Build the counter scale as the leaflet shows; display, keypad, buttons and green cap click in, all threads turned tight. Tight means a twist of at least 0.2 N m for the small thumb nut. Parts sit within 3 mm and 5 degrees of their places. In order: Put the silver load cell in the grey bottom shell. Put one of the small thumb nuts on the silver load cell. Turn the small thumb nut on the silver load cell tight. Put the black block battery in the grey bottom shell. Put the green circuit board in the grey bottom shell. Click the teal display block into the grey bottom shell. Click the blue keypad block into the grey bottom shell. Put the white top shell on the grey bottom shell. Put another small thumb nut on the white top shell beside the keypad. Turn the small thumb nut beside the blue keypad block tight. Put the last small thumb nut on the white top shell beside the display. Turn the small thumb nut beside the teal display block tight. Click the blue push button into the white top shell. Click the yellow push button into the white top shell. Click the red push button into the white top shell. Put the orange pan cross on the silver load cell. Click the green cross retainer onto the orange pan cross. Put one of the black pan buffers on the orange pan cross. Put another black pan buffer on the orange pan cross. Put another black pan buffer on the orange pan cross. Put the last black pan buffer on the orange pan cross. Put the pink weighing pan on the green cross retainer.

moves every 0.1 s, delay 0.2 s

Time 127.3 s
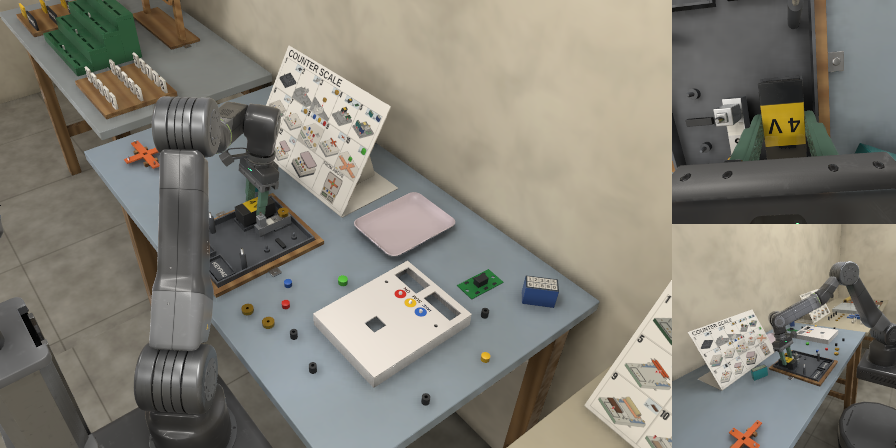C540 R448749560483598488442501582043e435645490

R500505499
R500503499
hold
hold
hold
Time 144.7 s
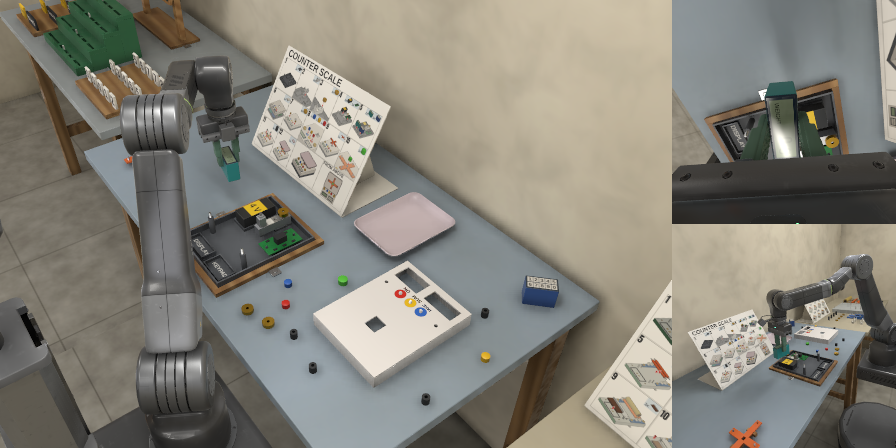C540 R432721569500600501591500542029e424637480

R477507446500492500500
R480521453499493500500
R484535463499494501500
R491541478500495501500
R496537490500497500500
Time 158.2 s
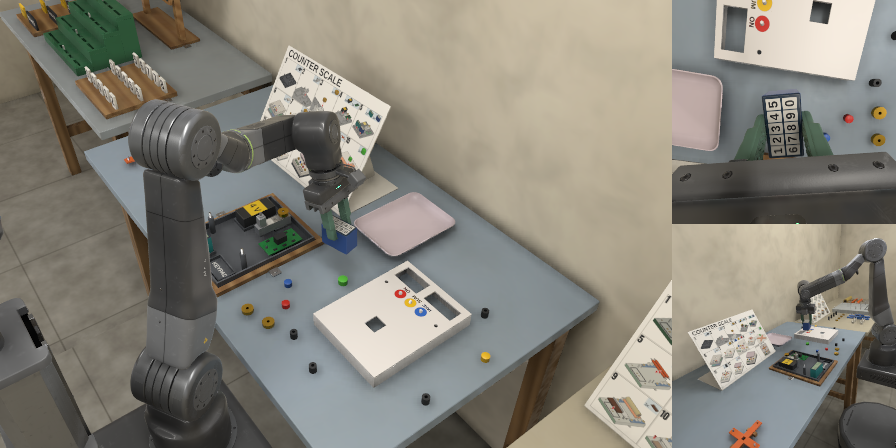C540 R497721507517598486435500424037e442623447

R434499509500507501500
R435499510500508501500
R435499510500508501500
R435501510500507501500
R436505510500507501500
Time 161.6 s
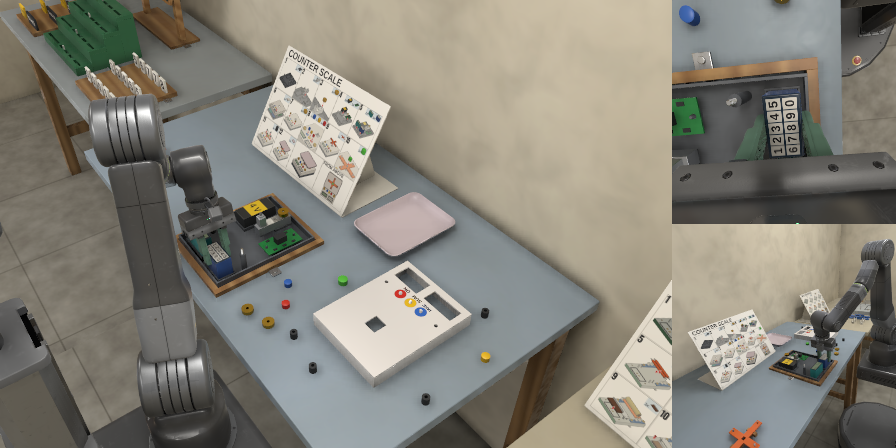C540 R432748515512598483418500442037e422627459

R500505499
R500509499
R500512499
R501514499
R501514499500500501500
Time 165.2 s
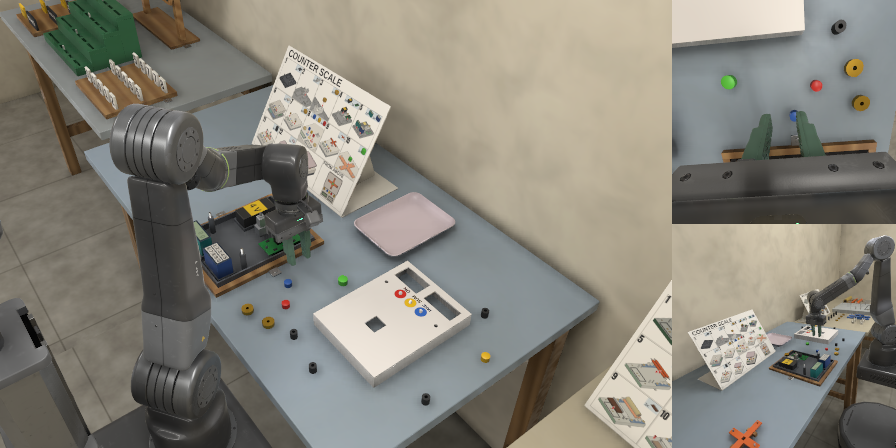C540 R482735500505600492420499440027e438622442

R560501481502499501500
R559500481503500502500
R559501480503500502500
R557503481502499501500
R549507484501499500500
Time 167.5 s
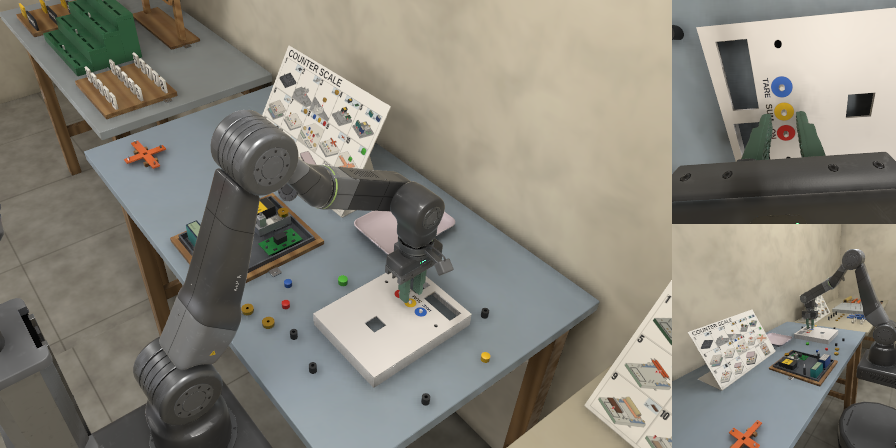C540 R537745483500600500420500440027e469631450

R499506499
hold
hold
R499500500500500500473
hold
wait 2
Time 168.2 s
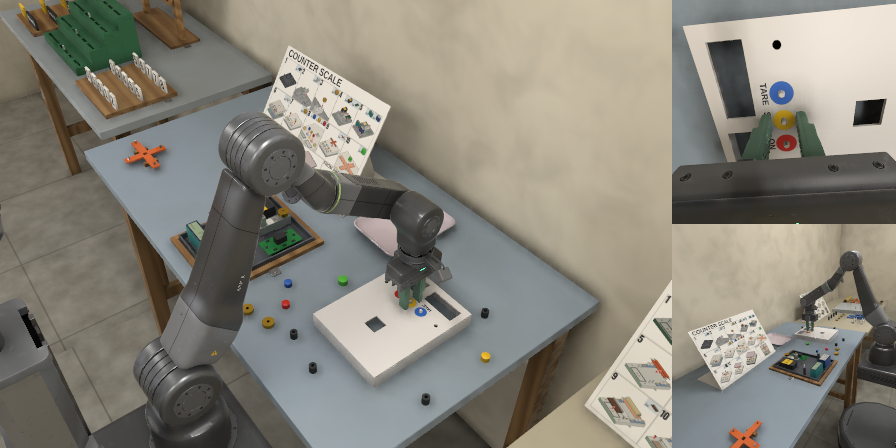C540 R537749482500600500420500440027e471633452

hold
hold
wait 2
R499487499
R499472499
R498453500
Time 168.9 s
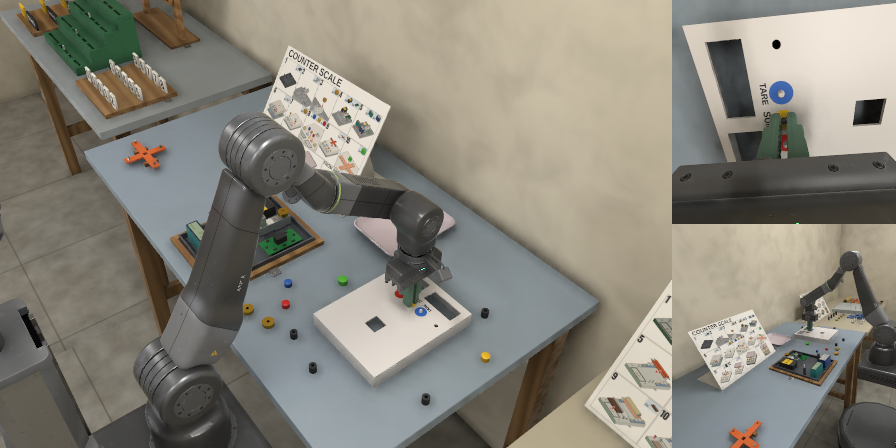C540 R537749482500600500420500440006e471633452

R494442502
R482442508
R468451515
R455469522
R448485525500498501500
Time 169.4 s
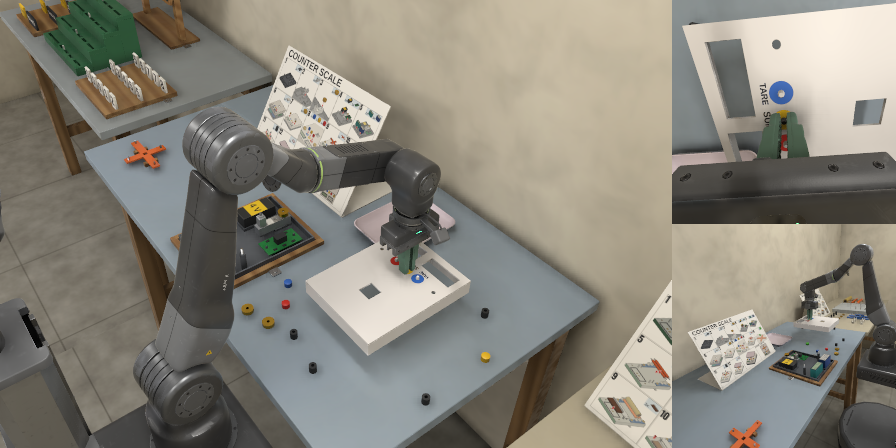C540 R532724485500600500420500441006e460626445

R450496523500490501500
R457499520500481501500
R465500517500474501500
R470500515500469501500
R471499513500467500500
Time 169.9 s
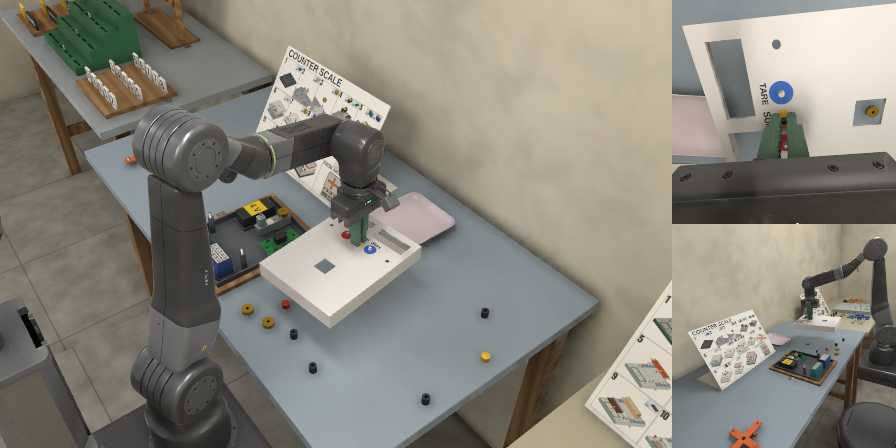C540 R508718497500600500432500426006e446622440

R471499513500467500500
R471499513500467501500
R472499513499467501500
R472499513499467500500
R472499513500467500500
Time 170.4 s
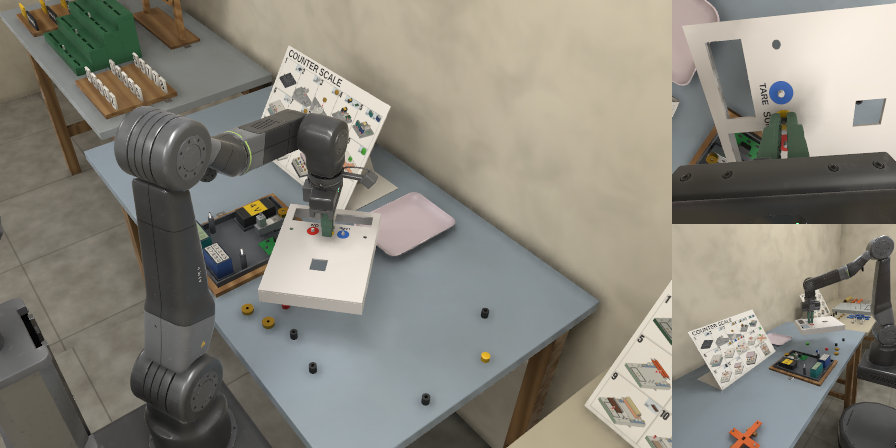C540 R493718504500600500488500401006e440621439

R472499513500468501500
R472499513500468501500
R471499513500467500500
R471499513500467500500
R472499513499467500500
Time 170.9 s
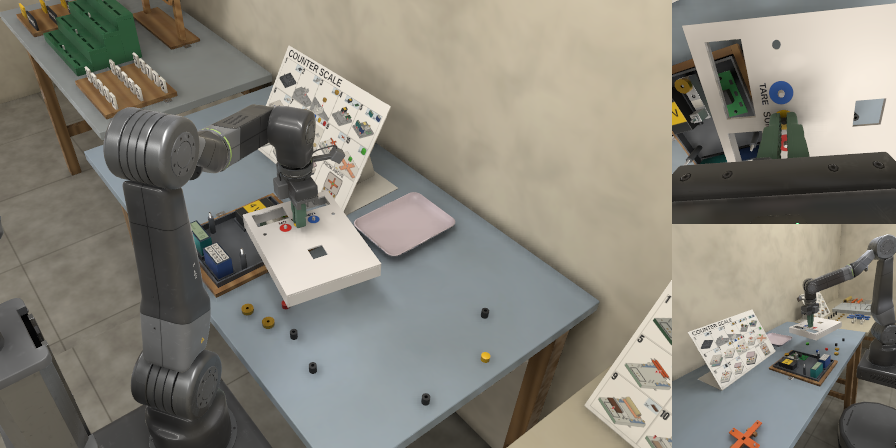C540 R478718511500600500547500412006e436621438

R473499513499467500500
R472499513500467500500
R472499513500468500500
R472498513500468500500
R472498513500467500500
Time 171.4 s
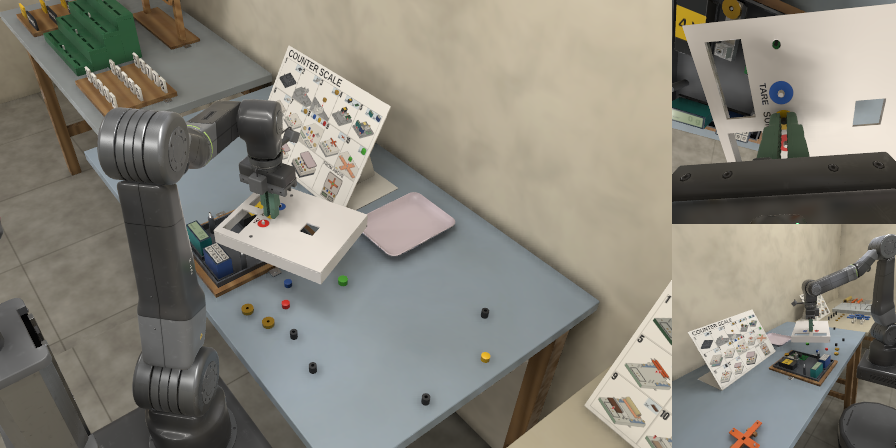C540 R462718519500600500590500456006e433621440

R472499513500467500500
R472500512500467500500
R473501512500467500500
R473503513501468499500
R473507513501469499500
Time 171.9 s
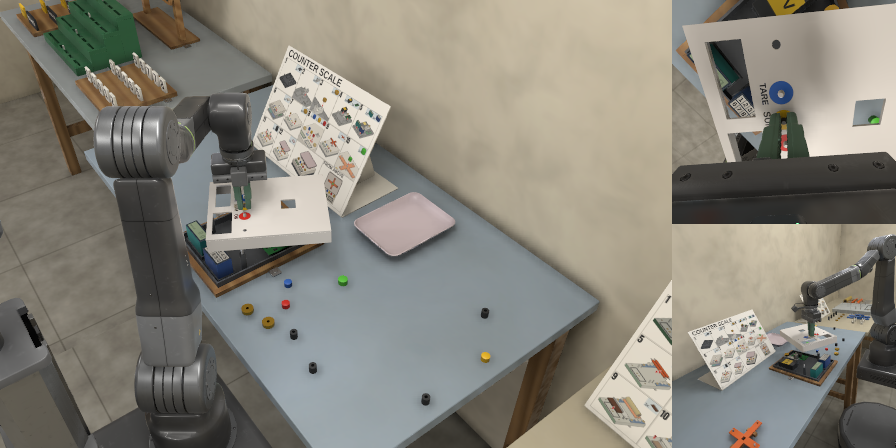C540 R447718526500600500599500517006e430621443

R474513512500472500500
R482525508500483500500
R490534505
R496530501
R499521499
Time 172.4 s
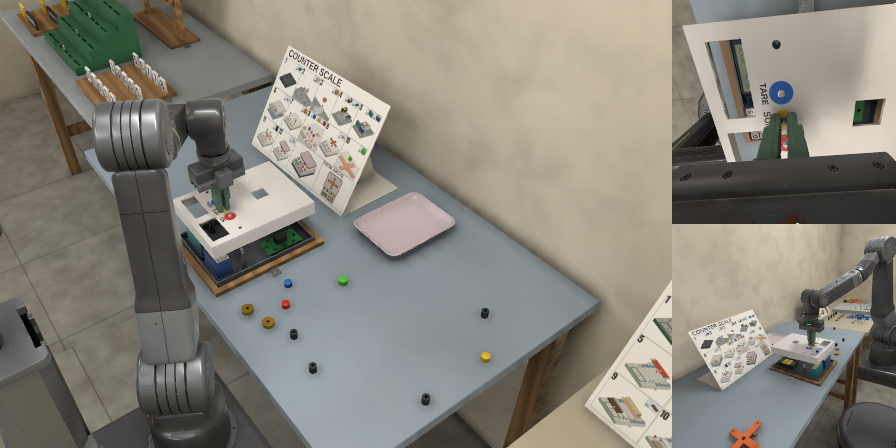C540 R435727532501600500581500558006e427623450

R500512499
R501507499
hold
hold
hold
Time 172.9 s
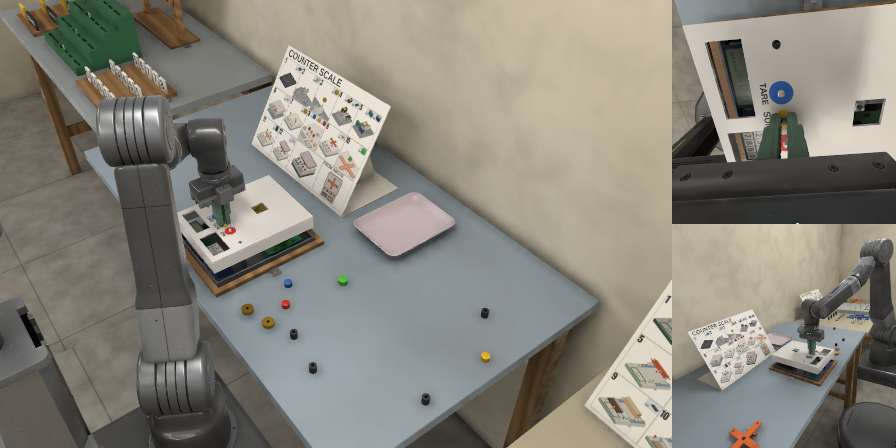C540 R434737533500600500582500558006e426625456

R500499499
hold
R500502499
R500505499
R501507499
R501505500
R501504500
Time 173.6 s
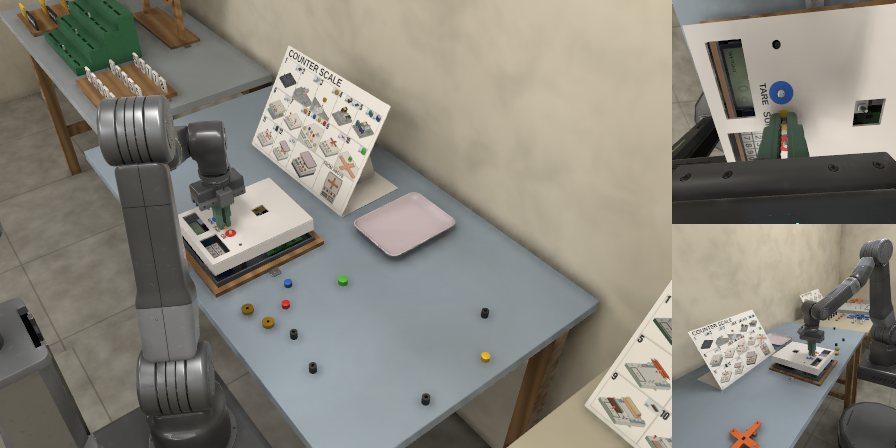C540 R434738533500600500582500558006e426626457

R500503499
R500504499
R500504499
R500505499
R500504499
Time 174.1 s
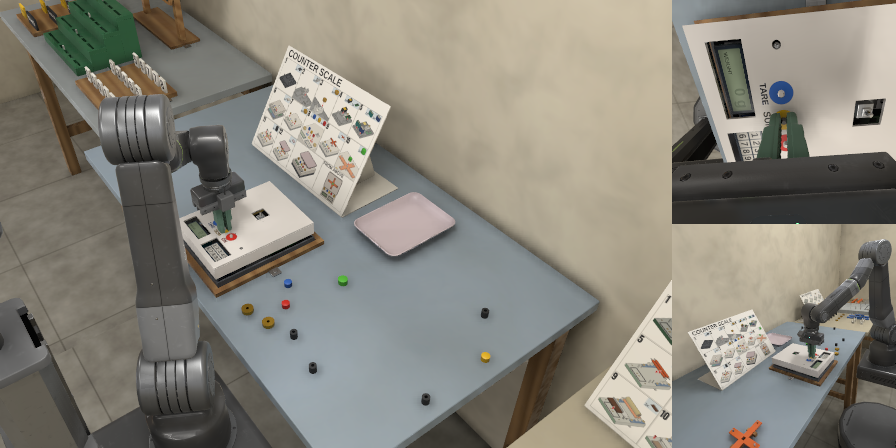C540 R434741533500600500582500558006e425626459

R500503499
R501501499
R501501499
hold
hold
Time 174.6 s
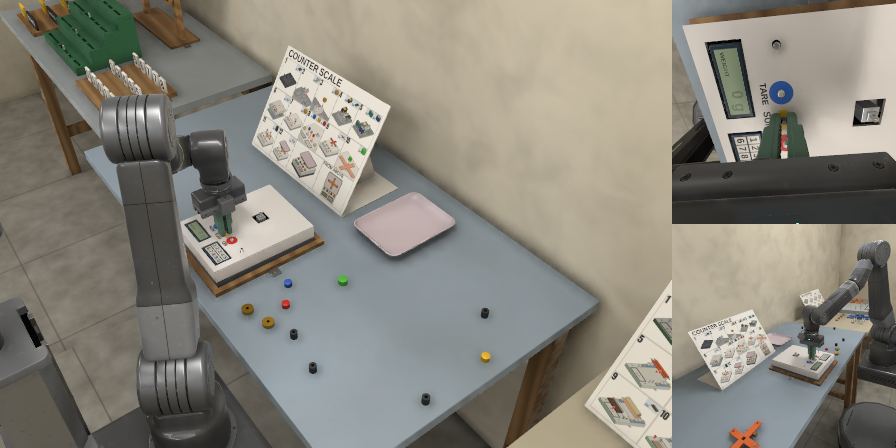C540 R434744533500600500582500558006e425627461

hold
hold
hold
R501499499
hold
hold
R501500499500499500513
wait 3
R500500499
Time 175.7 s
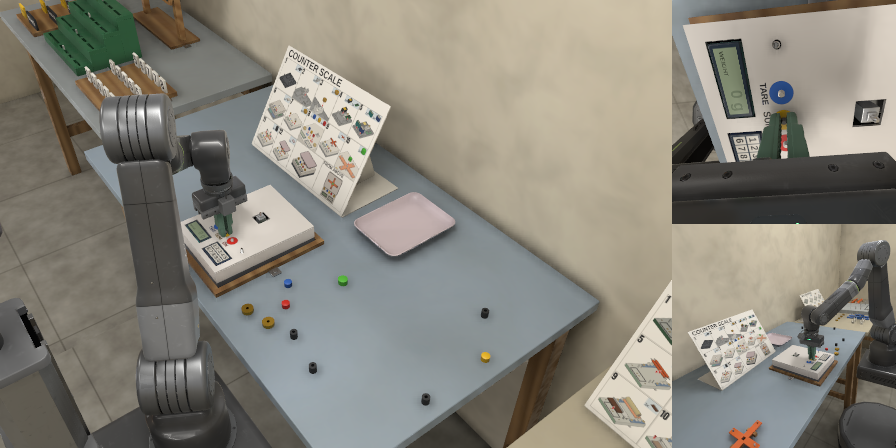C540 R434744533500600500581500558009e425627461

hold
R500494498500499500500
R501482497500496500500
R505473487500488500500
R510471470500479500500
R515477454500472500523
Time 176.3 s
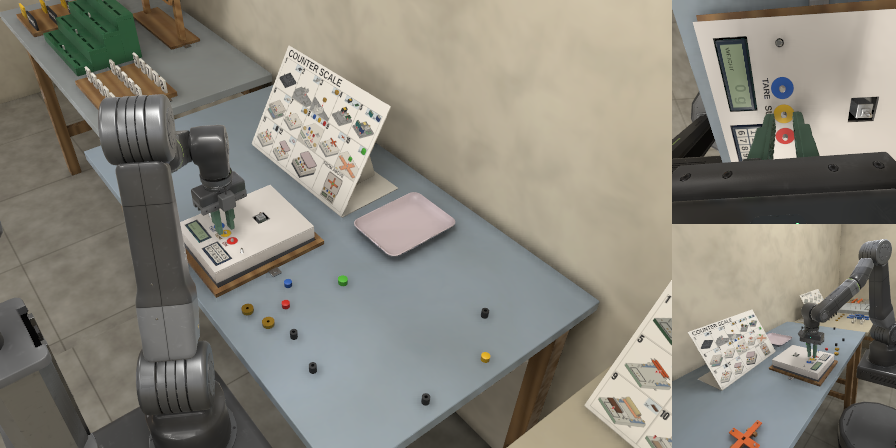C540 R435739532500600500578500562019e426626458

R518487446500470500500
R519496444500470500500
R519500443500470500500
R518505444499470500500
R518514447499470500500
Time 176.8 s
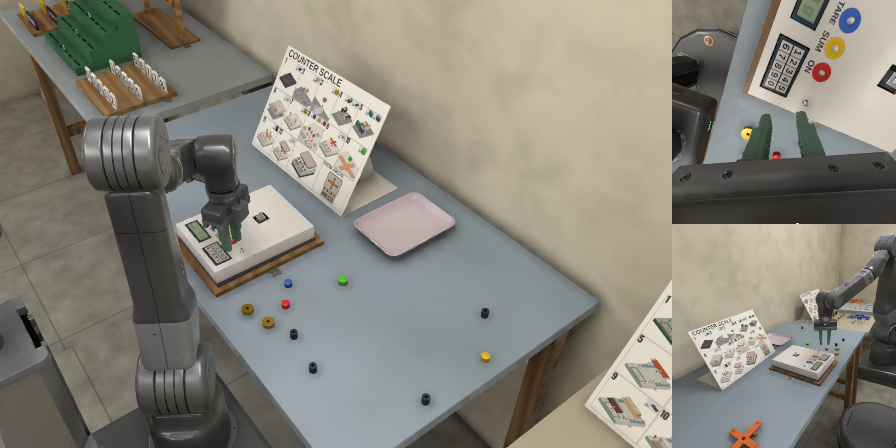C540 R443731507500600501538499593038e429620434

R514524458499473500500
R509530473500480499500
R505529486500487499500
R503521494
R501512498
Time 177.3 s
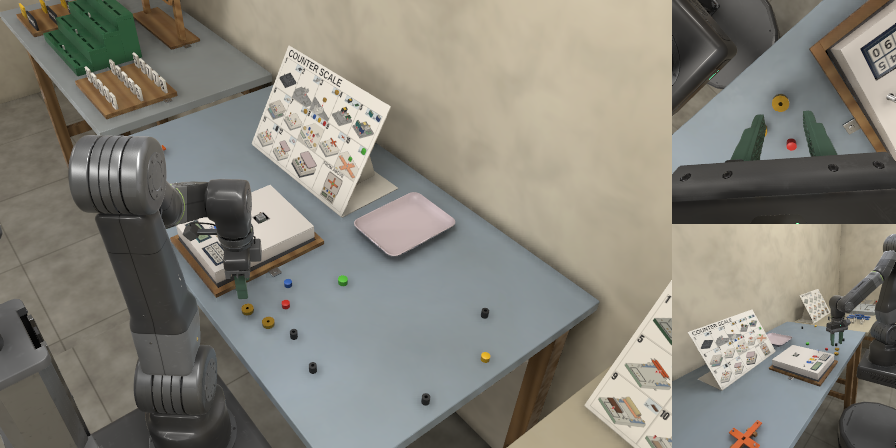C540 R450742485500600500493500600042e430619421

hold
hold
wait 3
R500500501
hold
hold
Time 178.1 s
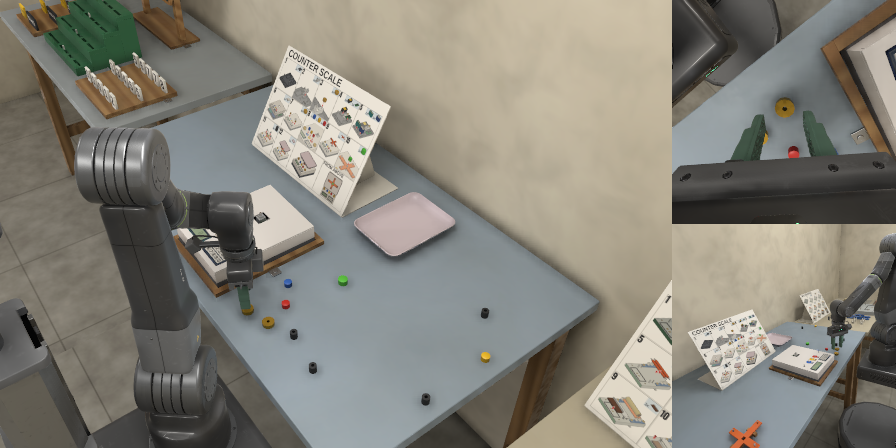C540 R451746484500600500490500599042e430619426

hold
R501507500
R501516500
R500522500
R500523500
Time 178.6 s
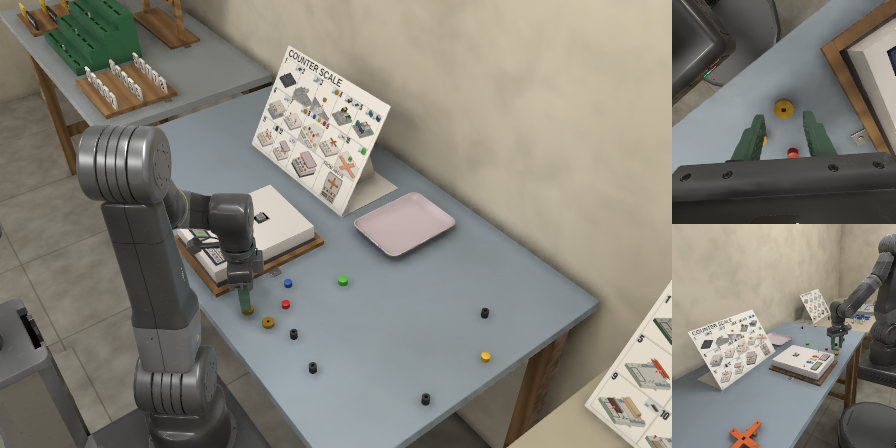C540 R451749484500600500490500599042e430619427

R500517500
R500509500
hold
hold
R500499499500500500460
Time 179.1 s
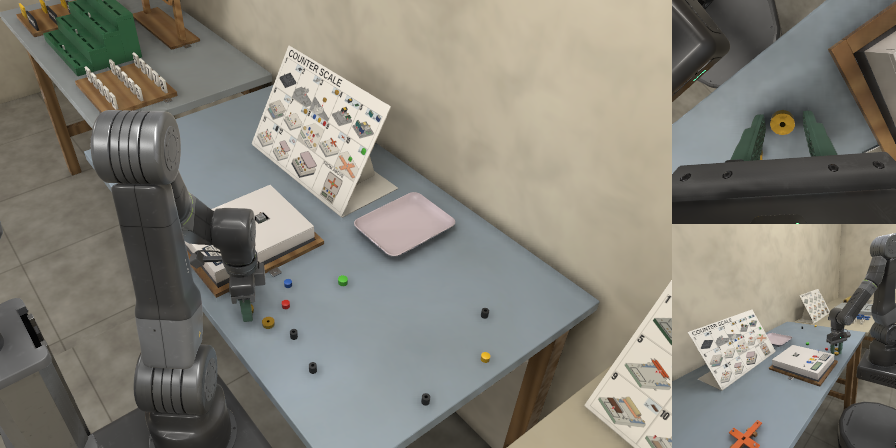C540 R451757485500600500490500599042e431621439

R501500499500500500460
R501500499500500500460
R500500500
R500499500500500500466
hold
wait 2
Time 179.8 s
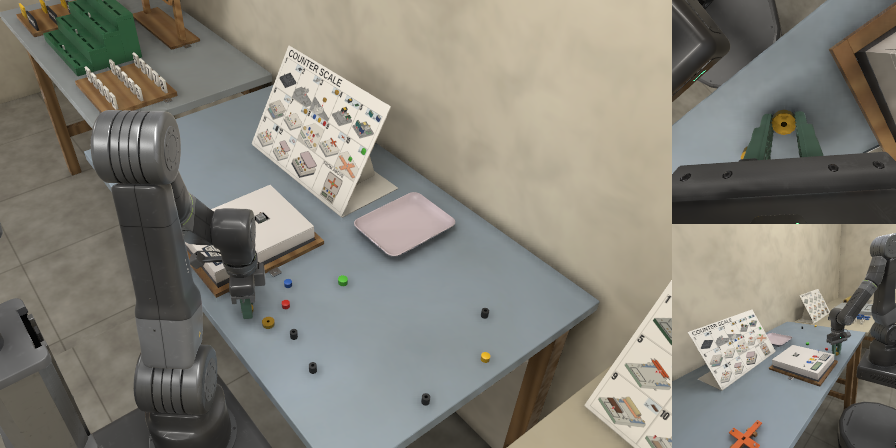C540 R451757485500600500490500599024e431621439

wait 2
R500489499500497500500
R500477500500493500500
R499464505500485500500
R498456512500477500500
R496459525500473500500
R495470537500472500500
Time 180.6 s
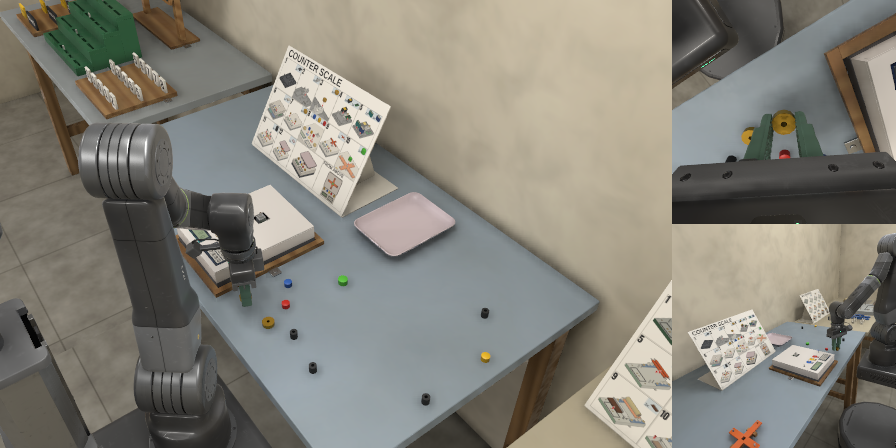C540 R450746486500600500474500597024e430619429

R493484547499472500500
R493494550500473501500
R493501545500477501500
R495503536501483500500
R497504523501491500500
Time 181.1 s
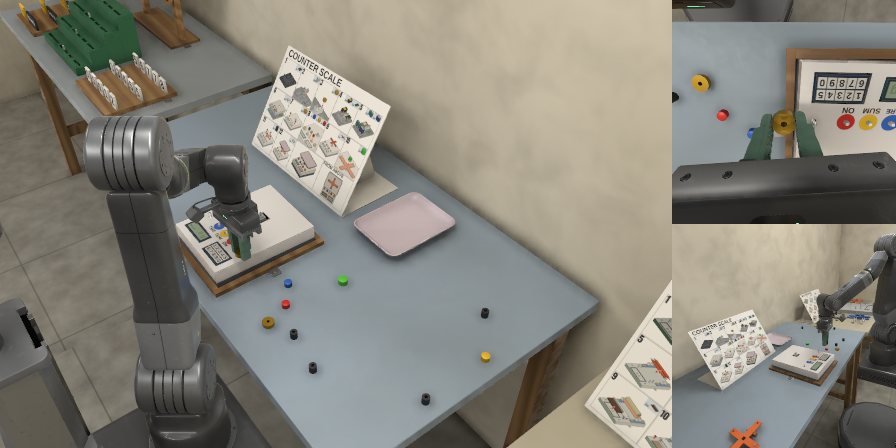C540 R447735508500600499431500572024e430620434

R498504513
R499503505
hold
hold
hold
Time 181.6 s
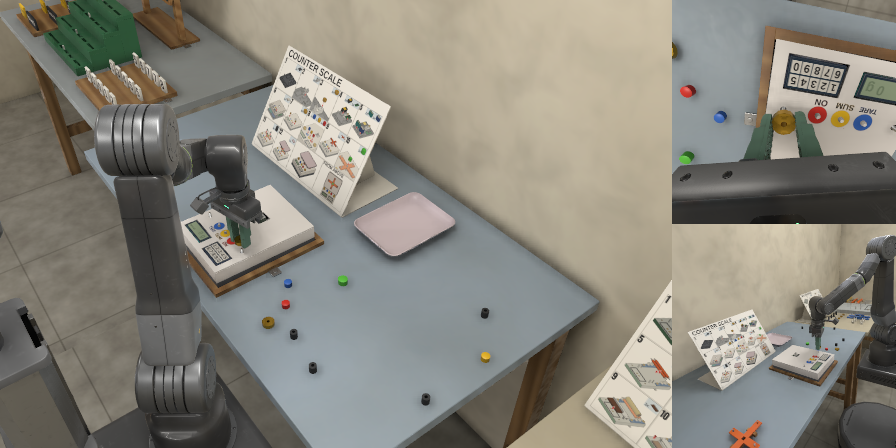C540 R445737517500600500423500563024e430622445

hold
hold
R500499498
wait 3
R501503500
R501506500
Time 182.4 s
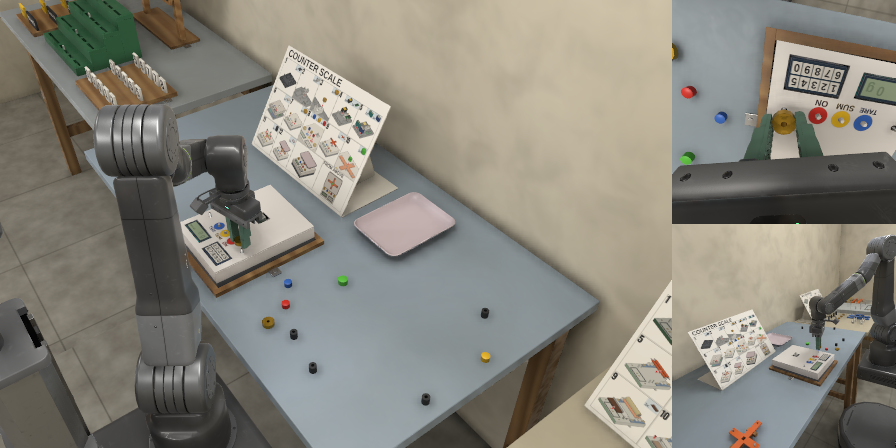C540 R445737517500600500423500564024e430622445

R501507499
R501506499
R501505499
R500505499
hold
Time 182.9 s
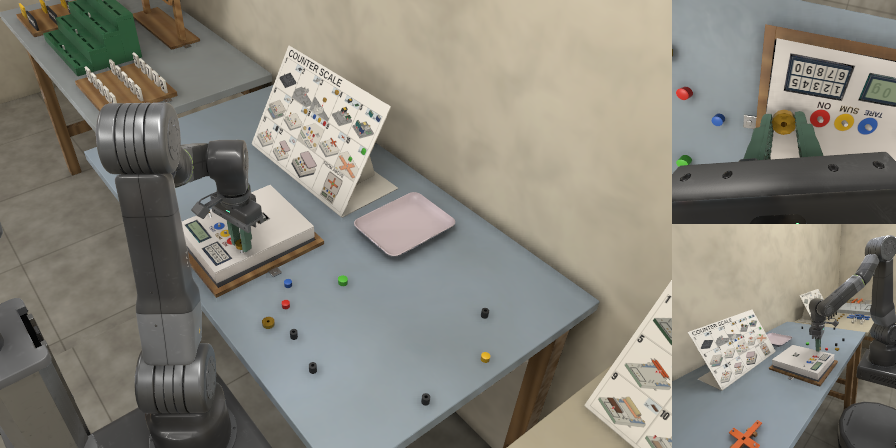C540 R446740517500600500423500564024e430622447

hold
hold
R500502499
R500504499500504500500
R501503499500523500500
R501501499500544500500
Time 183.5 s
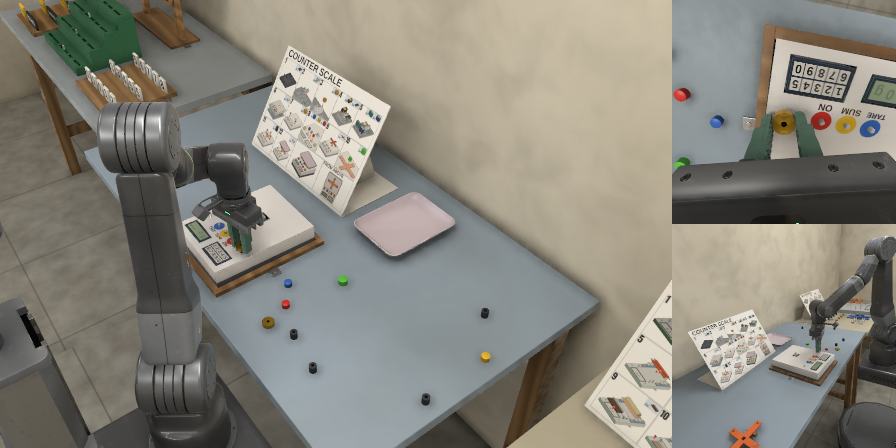C540 R446741517500600500423500564024e430623448

R501499499500554500500
R501499499500556500500
R501499499500557500500
R501499499500557500500
R500499499500557500500
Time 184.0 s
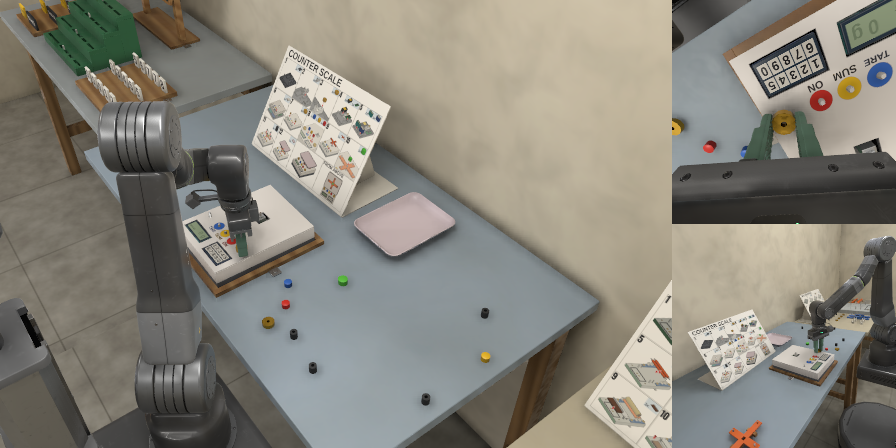C540 R446742517500600500486500599024e430623449

R500499499500556500500
R500499499500556500500
R500499499500557500500
R500499499500557500500
R500499499500557500500
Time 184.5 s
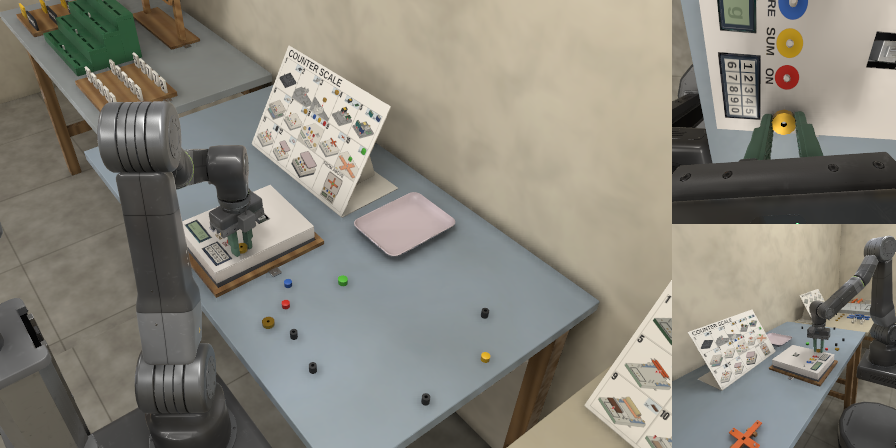C540 R446742516500600500578500562024e430623448

R500499499500556500500
R500499499500556500500
R500499499500557500500
R500499499500557500500
R500499500500556500500
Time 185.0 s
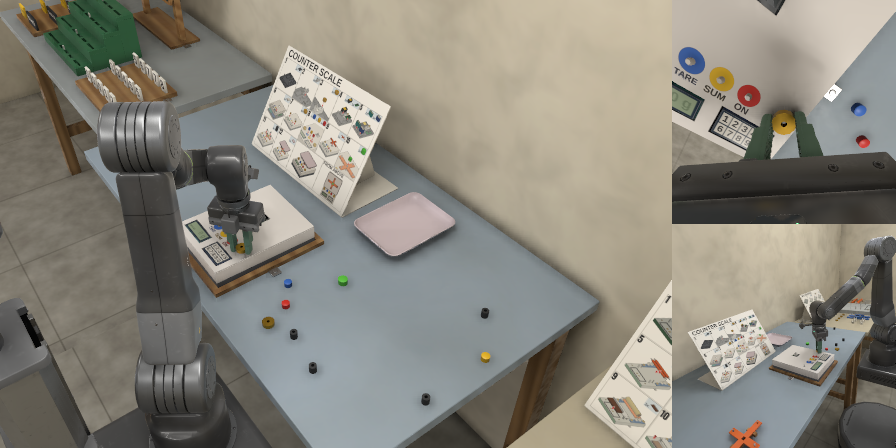C540 R445742516500600500593500464024e430623448

R500499500500556500500
R500499500500557500500
R500499500500557500500
R500499500500557500500
R500499500500557500500
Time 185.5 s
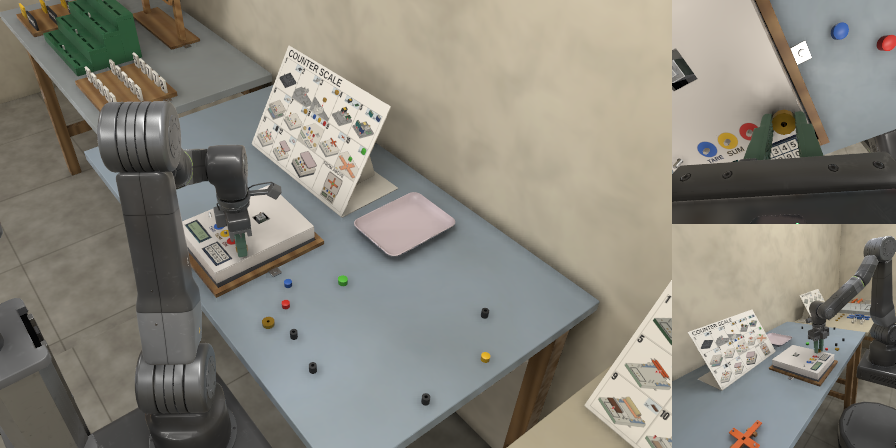C540 R445742517500600500516500401024e430623449

R500499500500556500500
R500499500500556500500
R501499500500557500500
R501499500500553500510
R500499500500533500500
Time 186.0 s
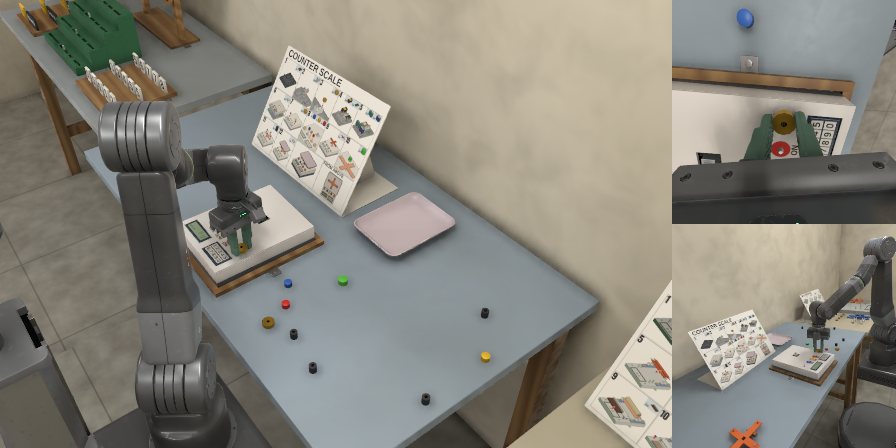C540 R445742517500600500423500436024e430623449

R500499500500513500500
hold
hold
hold
R501500499500496500500
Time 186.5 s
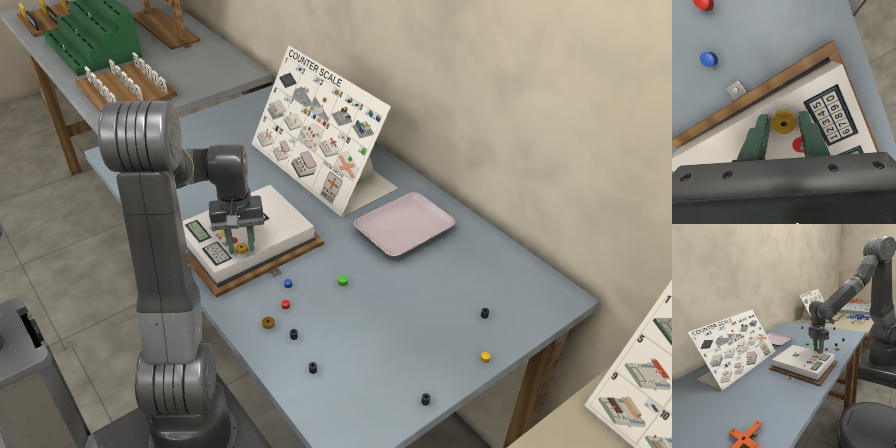C540 R445742517500600500402500482034e430623449

R500500499500476500500
R500500498500455500500
R500500498500445500500
R500499499501443500500
R500499499500442500500
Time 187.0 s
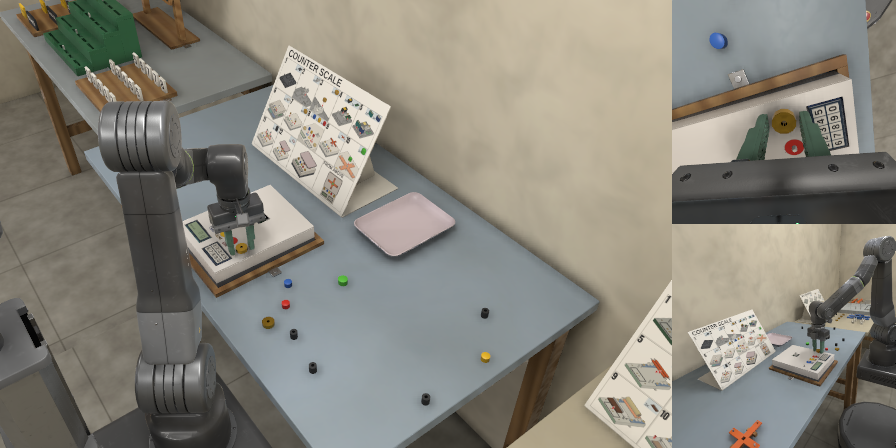C540 R445742517500600500413500451034e430623449

R500499498500442500500
R500500499500442500500
R500500499500443500500
R500500499500443500500
R501499498500442500500
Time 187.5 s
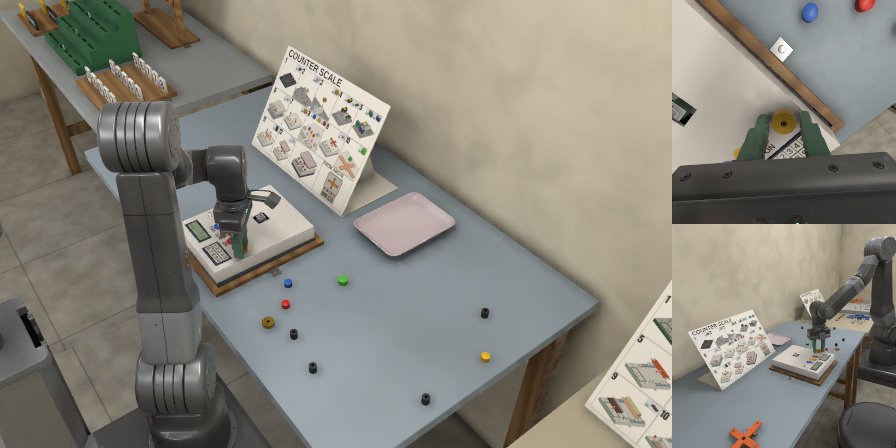C540 R445742517500600500500500400034e429623449

R501499498500442500500
R501500499500443500500
R501500499500443500500
R501499499500443500500
R501499499500442500500
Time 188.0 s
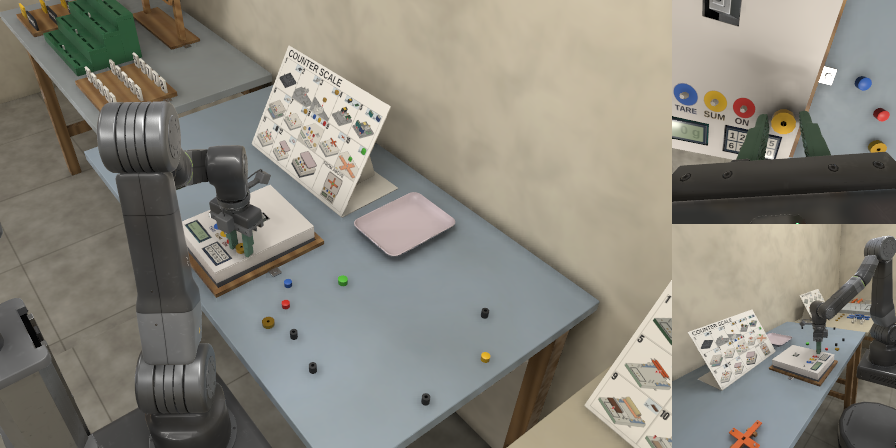C540 R445742516500600500587500451034e430623448

R501500500500442500500
R501500500500443500500
R500499499500443500500
R500499499500442500500
R501500500500442500500
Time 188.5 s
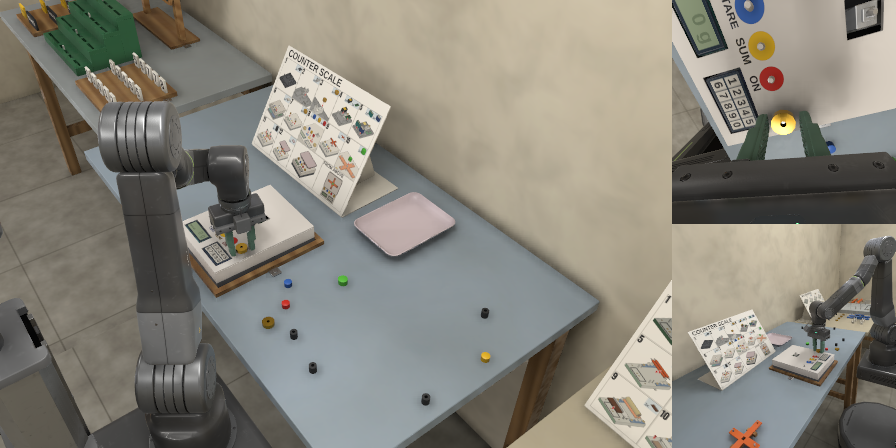C540 R446742517500600500586500552034e430623449

R501500500500443500500
R500499500501443500500
R500499500501443500500
R500500500500442500500
R500500500500442500500
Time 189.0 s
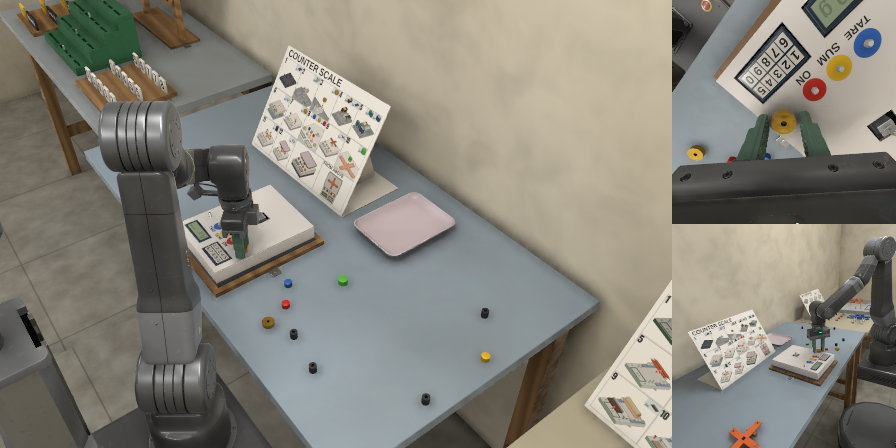C540 R446742517500600500497500600034e430623449

R500500499500446500466
R500499499501466500500
hold
hold
R500500499500500500500
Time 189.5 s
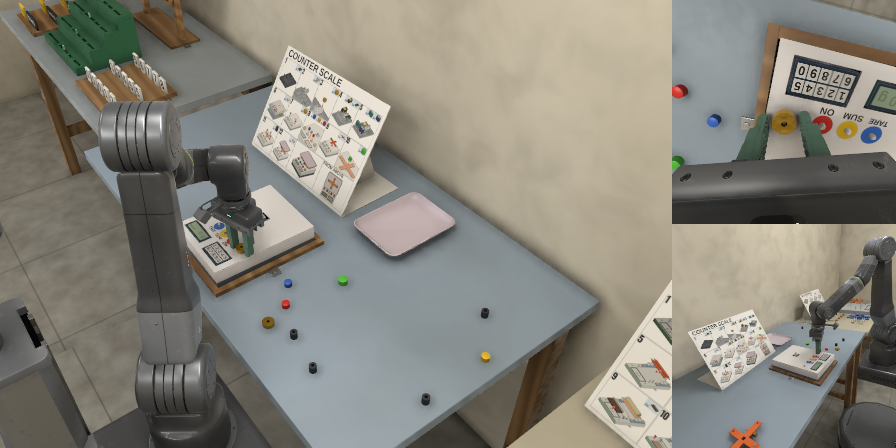C540 R446742517500600500418500558034e430623449

hold
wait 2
R501500499500524500500
R501500499500547500500
R501500499500557500500
R500500499500557500500
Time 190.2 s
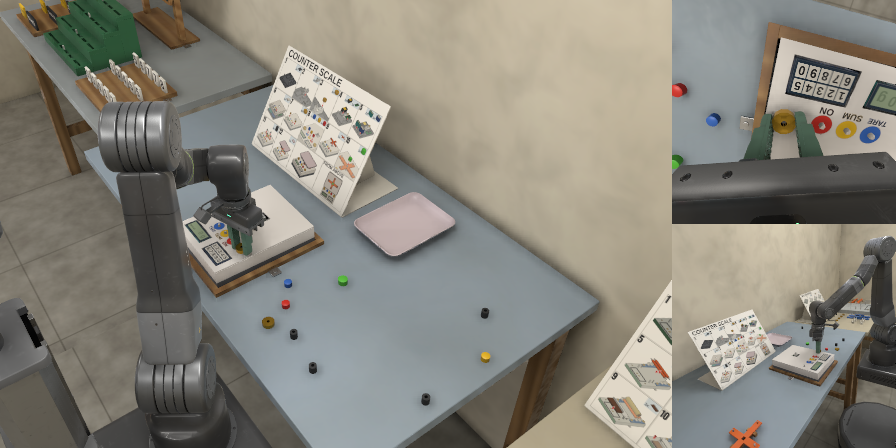C540 R446742517500600500425500567024e430623449

R500500499500557500500
R500500499500557500500
R500500499500558500500
R500500499500558500500
R500500499500558500500
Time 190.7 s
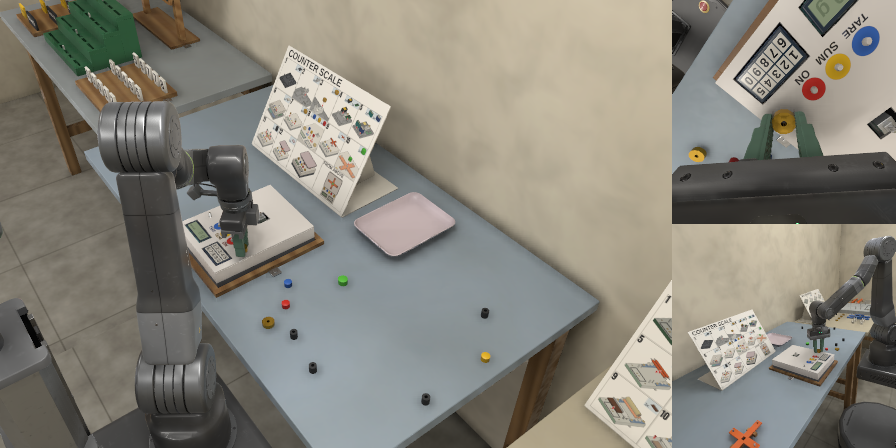C540 R446742517500600500520500598024e430623449

R500500499500557500500
R500500499500557500500
R500500499500558500500
R500500499500558500500
R500500500500557500500
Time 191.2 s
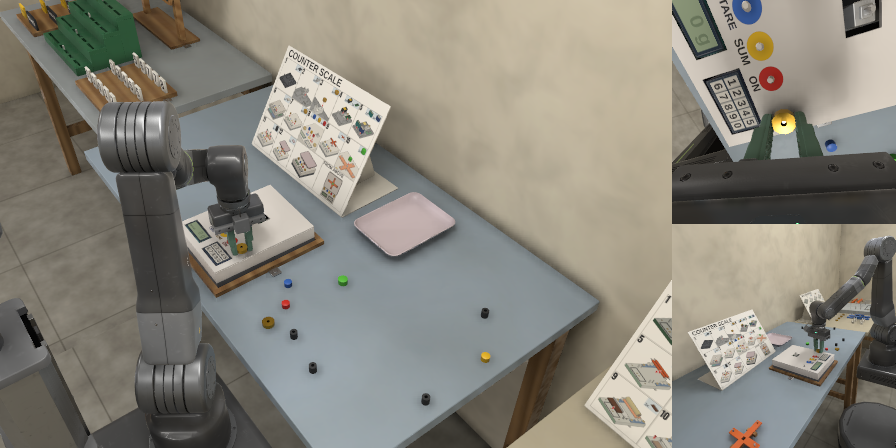C540 R446742516500600500595500531024e430623449

R500500500500557500500
R500500500500558500500
R500500500500558500500
R500500500500558500500
R500500500500557500500
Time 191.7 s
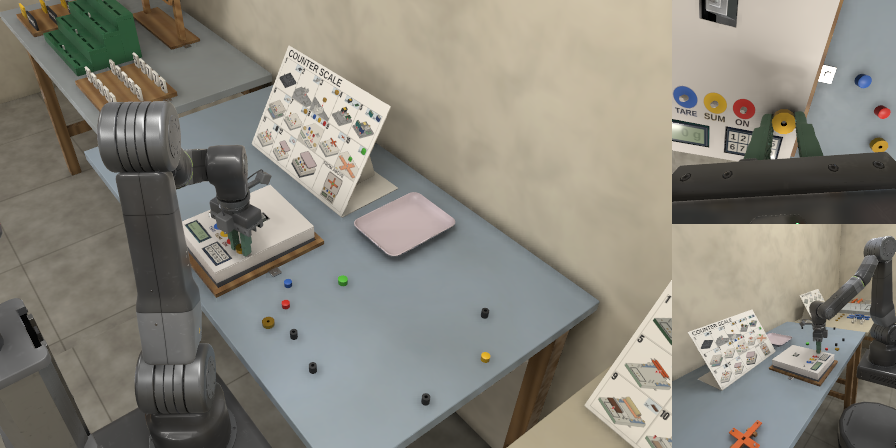C540 R445742516500600500573500432024e430623449

R500500500500557500500
R501500500500558500500
R501500500500558500500
R501500500500557500500
R501500500500557500500
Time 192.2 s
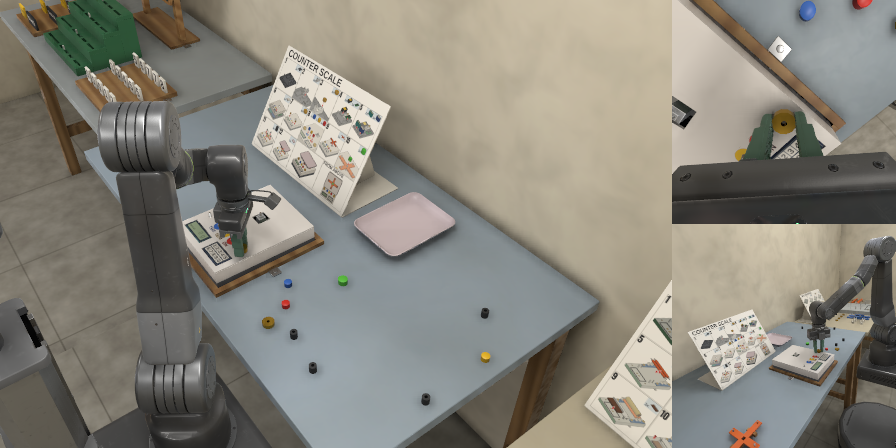C540 R445742517500600500477500403024e430623449

R501500500500558500500
R501500499500554500510
R501500499500534500500
R501500499500513500500
hold
